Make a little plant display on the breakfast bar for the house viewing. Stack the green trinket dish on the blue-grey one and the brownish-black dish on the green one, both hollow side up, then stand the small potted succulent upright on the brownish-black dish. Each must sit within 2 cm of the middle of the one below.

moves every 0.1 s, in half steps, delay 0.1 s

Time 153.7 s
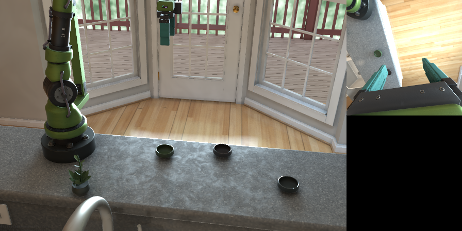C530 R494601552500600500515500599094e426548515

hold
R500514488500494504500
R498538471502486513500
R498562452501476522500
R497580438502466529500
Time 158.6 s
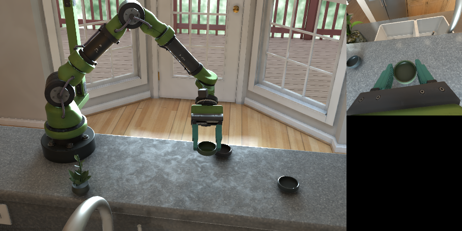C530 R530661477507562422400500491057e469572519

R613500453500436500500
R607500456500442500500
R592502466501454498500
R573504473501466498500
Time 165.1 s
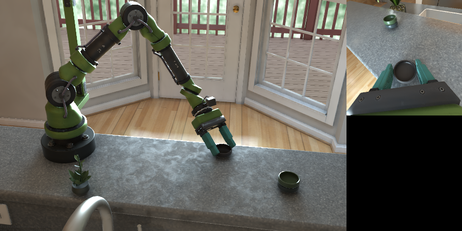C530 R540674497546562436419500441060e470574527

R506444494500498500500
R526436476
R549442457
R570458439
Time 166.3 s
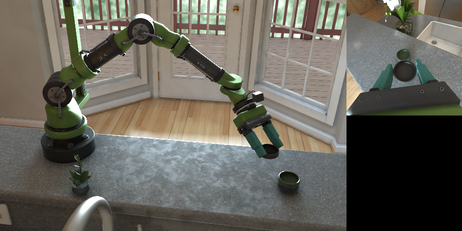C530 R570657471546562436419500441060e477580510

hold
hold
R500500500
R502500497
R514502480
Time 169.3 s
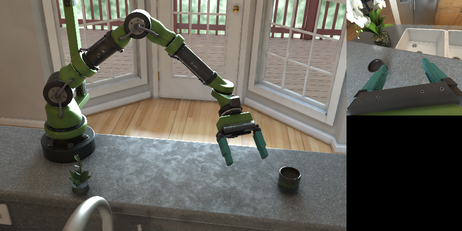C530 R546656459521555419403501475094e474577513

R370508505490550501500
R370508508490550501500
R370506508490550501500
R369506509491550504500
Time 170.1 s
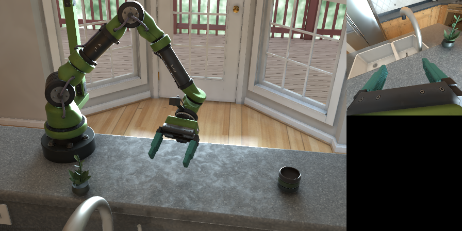C530 R491659463460543419410501544094e469572520

R372508513492546507500e499496481
R378510510494542506500e500496477
R388512506497538505500
R404512497497530505500
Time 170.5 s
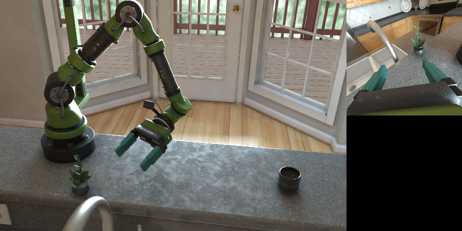C530 R462661466433537436431500572094e468570516

R425514493497522505500
R448514490498516503500
R468510491499510502500
R485504494500506500500
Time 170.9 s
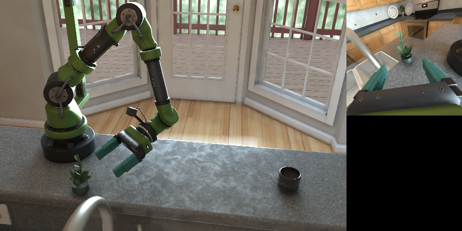C530 R450664464425534443440500580094e470571514

hold
hold
hold
R479512488
R460524474
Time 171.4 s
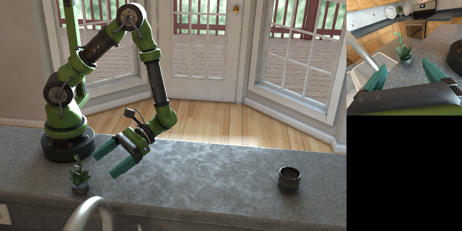C530 R449664464424534445441500581094e470572512

R452530467
R454528468
R459520471
R466514475500500500460
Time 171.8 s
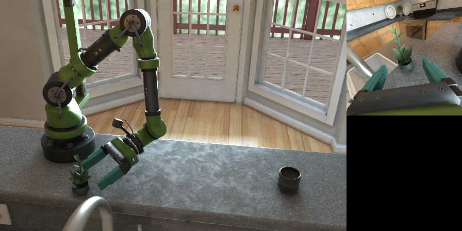C530 R440670457424534445441500581094e473575509

R475510483500500500460
R484506488500500500460
R492502493
hold
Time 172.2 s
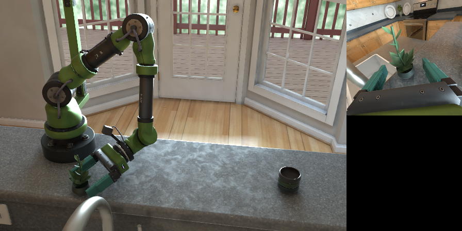C530 R433672453424534445441500581087e475577506

R500500500500500500460
R500500500500500500460
R500500500500500500460
R500500500500500500460
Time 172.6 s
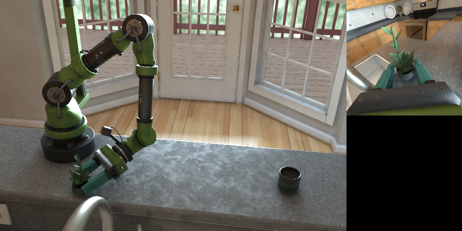C530 R433672453424534445441500581054e475577506

R500500500500500500460
R500500500500500500490
R500500500500500500490
R500500500500500500490
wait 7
R504470500500498500500
R513442501500494500500
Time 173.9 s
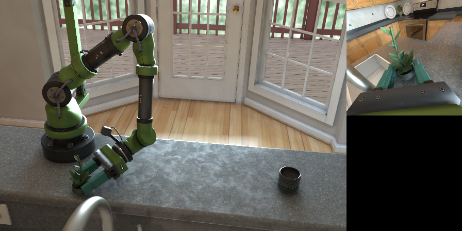C530 R433672453424534445441500581049e475577506

R549440499500484500500
R587450498499476502500
R612466498499470502500
R621480499500464500500
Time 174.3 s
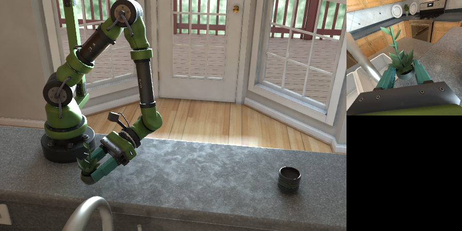C530 R444660453430535437433500574049e466568511

R626488499500462500500
R627490497500460500500
R628492498500458500500
R627492500500456500500
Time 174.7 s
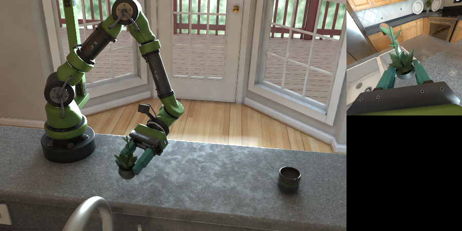C530 R474657452453535419413500550049e467570518

R629492501498456499500
R629494501498456499500
R631494502500456500500
R631492502500454500500
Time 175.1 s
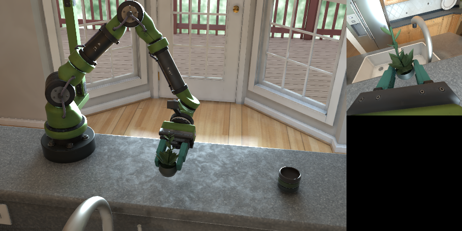C530 R498655453477534409403500524049e469572521

R630492504501454498500
R630492504501456498500
R629492506500456500500
R629494506500456500500
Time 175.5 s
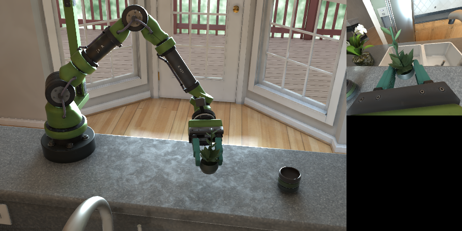C530 R526653453508534406400500492049e472576522

R629494506500458500500
R628494507501460498500e524526475
R623494507501464498500
R614494507500468500500
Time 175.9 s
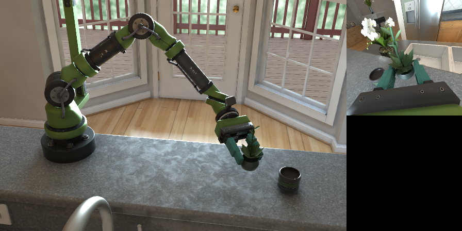C530 R554652455536534413407500462049e477581519

R598498506500472500500
R579500504501478498500
R555502502501486498500
R535502500500492500500
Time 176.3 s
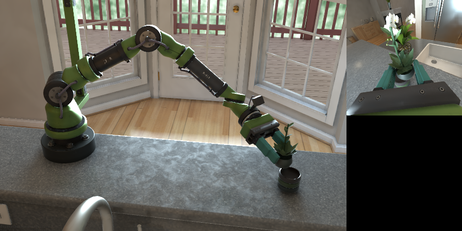C530 R575651456552534422417500444049e482588514

R517502498500496500500
R505502499
hold
hold
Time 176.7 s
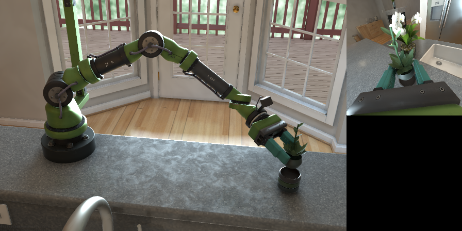C530 R580651457555534424419500441049e483591513

R500520500
R500540500
R500546500
R500536500
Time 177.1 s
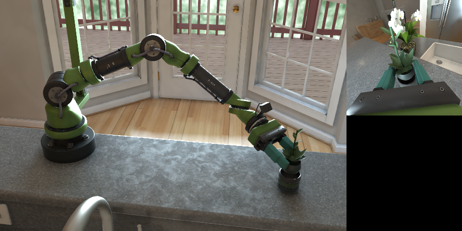C530 R580657456555534424419500441049e485594513

R500526500
R500518500501500498540
R500510500501500498540
R500504500502498501540
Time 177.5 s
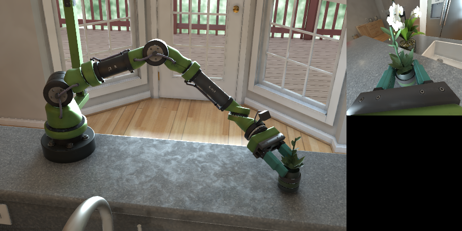C530 R580662456555534424419501441049e486598514

R499504502501498503540
R498504499500500500537
hold
hold
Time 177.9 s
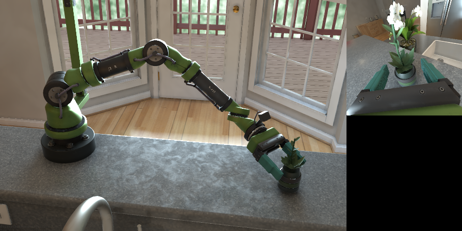C530 R580662456556534424419500441089e486598514

hold
hold
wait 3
R487494518
R472488537
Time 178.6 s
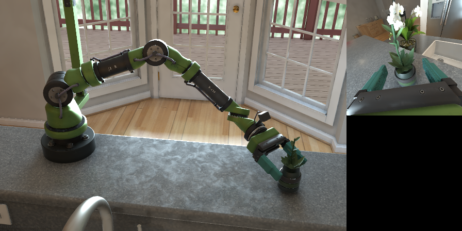C530 R580662456556534424419501441094e486598514

R461474556499500502500
R453462565
R453450565
R459442555e458440520
